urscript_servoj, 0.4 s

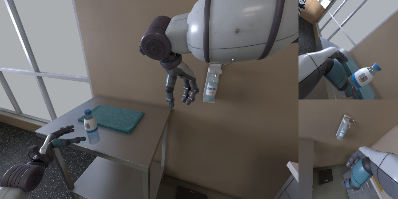R joints 144 15 -102 102 87 -101 121, 673 69 337, 0 0 -100, 76 -65 0, 50, tips 21 23 153, 30 93 154, 6 93 154. L joints 3 23 35 125 26 -34 91, 582 568 105, 93 -33 -17, -34 -94 1, 111, tips 21 8 153, 30 -123 155, 6 -124 154. Torso joints 472. Camera 207 31 564, 85 29 -44, 33 -94 0
servoj([2.5187, 0.2620, -1.7803, 1.7738, 1.5137, -1.7665, 2.1119]) # right
rq_move(147) # right
set_thumb([0.021, 0.023, 0.153]) # right
set_index([0.030, 0.093, 0.154]) # right
set_middle([0.006, 0.093, 0.154]) # right
servoj([0.0558, 0.4064, 0.6120, 2.1784, 0.4578, -0.5859, 1.5950]) # left
rq_move(18) # left
set_thumb([0.021, 0.008, 0.153]) # left
set_index([0.030, -0.123, 0.155]) # left
set_middle([0.006, -0.124, 0.154]) # left
set_torso([0.472])

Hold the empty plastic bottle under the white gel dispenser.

rq_move(146) # right
set_thumb([0.021, 0.022, 0.153]) # right
set_middle([0.006, 0.094, 0.154]) # right
servoj([0.1883, 0.3796, 0.5373, 2.1563, 0.3708, -0.6588, 1.5943]) # left
rq_move(65) # left
set_thumb([0.022, -0.002, 0.153]) # left
set_index([0.030, -0.112, 0.155]) # left
set_middle([0.006, -0.113, 0.154]) # left
